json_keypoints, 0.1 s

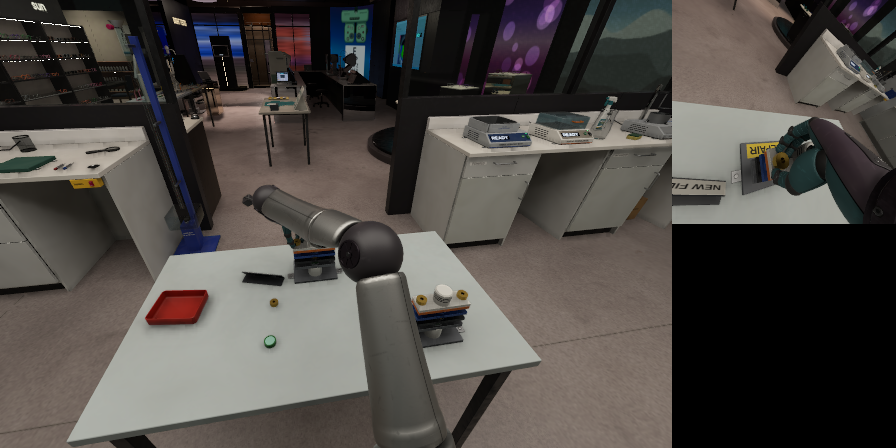R 738 75 152, 0 0 -100, 74 -68 0, 22, tips 15 28 125, 24 65 125, 6 65 126, -10 40 66, -21 39 60. Base. Camera 30 132 672, 81 -22 -54, -26 -97 0
{"arm": {"points": [737.0, 74.8, 272.4, 722.1, 88.9, 152.3, 753.1, 60.4, 152.5], "thumb": [14.9, 27.8, 124.6], "index": [24.1, 65.0, 125.1], "middle": [6.0, 65.1, 125.5], "ring": [-9.9, 40.1, 65.8], "little": [-21.1, 38.6, 59.7]}, "base": [0.0, 0.0, 0.000]}

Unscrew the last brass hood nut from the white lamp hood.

{"arm": {"points": [736.5, 74.2, 271.6, 724.9, 78.3, 151.6, 746.9, 70.1, 151.5], "thumb": [16.9, 49.8, 117.6], "index": [22.1, 58.0, 123.1], "middle": [6.0, 56.1, 121.5], "ring": [-9.9, 40.1, 62.8], "little": [-21.1, 38.6, 56.7]}}
